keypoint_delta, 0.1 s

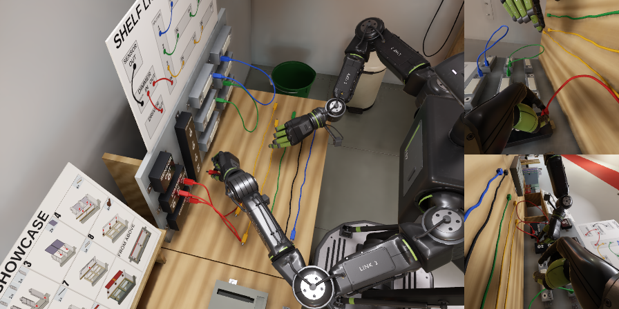R 93 972 765, -80 59 14, -44 -41 -80, 8, tips 15 30 125, 15 63 126, 6 44 74, -10 40 66, -22 39 60. L -101 965 650, -66 71 25, -28 7 -96, 1, tips 16 -36 124, 16 -58 126, 7 -45 62, -10 -43 55, -22 -42 50. Base. Camera 1066, -4 80 60, 100 5 0

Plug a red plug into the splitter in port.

R500500500499498496503502503t500500500i500500500m500500500r500500500l500500500 L496500501502499504499500496t502484494i502516494m500500500r500500500l500500500
